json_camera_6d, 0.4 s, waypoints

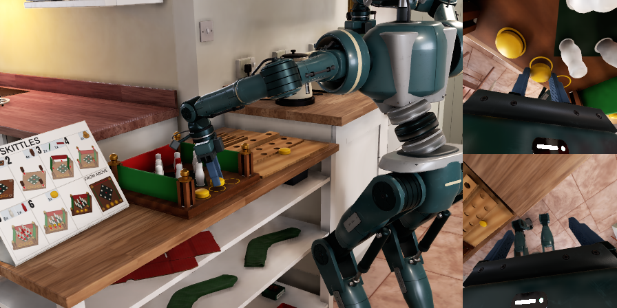R 472 -370 1945, 4 95 30, 89 -17 43, 110. L -39 70 1493, 29 92 26, 11 -30 95, 39. Base. Camera 1295, -4 -95 -30
{"right": {"position": [0.472, -0.370, 1.945], "rotation": [-0.460, -0.247, 0.853, 0.887, -0.172, 0.428], "gripper": 0.110}, "left": {"position": [-0.039, 0.070, 1.493], "rotation": [-0.949, 0.250, 0.190, 0.110, -0.302, 0.947], "gripper": 0.039}, "base": [0.000, 0.000, 0.000]}

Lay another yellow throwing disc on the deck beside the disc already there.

{"right": {"position": [0.472, -0.370, 1.945], "rotation": [-0.460, -0.246, 0.853, 0.887, -0.172, 0.428], "gripper": 0.110}, "left": {"position": [-0.039, 0.081, 1.496], "rotation": [-0.950, 0.248, 0.189, 0.110, -0.301, 0.947], "gripper": 0.033}, "base": [0.000, 0.000, 0.000]}
